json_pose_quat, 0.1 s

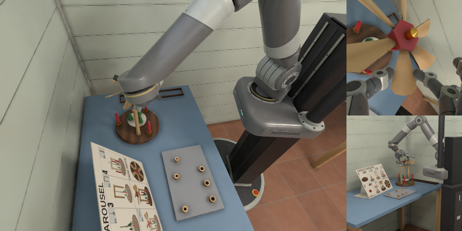R 560 41 281, 5 -68 -73, -41 -68 61, 35, tips 0 -31 176, 30 100 173, 0 27 178, -30 106 172. Base. Camera 473 573 774, -4 -65 -76, -100 -1 6
{"arm": {"position": [0.560, 0.041, 0.281], "rotation": [0.352, 0.912, -0.184, 0.098], "gripper": 0.035, "thumb": [0.000, -0.031, 0.176], "index": [0.030, 0.100, 0.173], "middle": [0.000, 0.027, 0.178], "ring": [-0.030, 0.106, 0.172]}, "base": [0.000, 0.000, 0.000]}

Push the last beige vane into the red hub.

{"arm": {"position": [0.558, 0.036, 0.280], "rotation": [0.349, 0.917, -0.155, 0.120], "gripper": 0.020, "thumb": [0.000, -0.026, 0.175], "middle": [0.000, 0.019, 0.176]}}
